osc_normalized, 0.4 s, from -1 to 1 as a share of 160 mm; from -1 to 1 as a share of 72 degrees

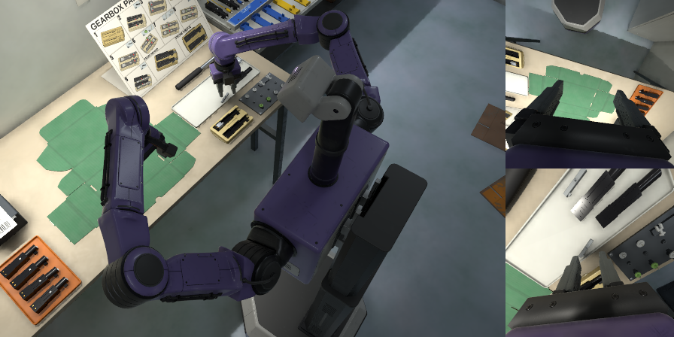R 553 -282 54, 0 0 -100, -59 -81 0, 35. L 427 189 309, 0 0 -100, 0 100 0, 94. Base. Camera -108 499 1260, 29 -41 -86, -82 -57 0

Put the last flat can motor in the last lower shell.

[0.269, -0.615, -0.020, 0.002, -0.002, -0.382, 0.25, 0.000, 0.000, 0.000, 0.000, 0.000, 0.000, -1.00, 0.000, 0.000, 0.000]
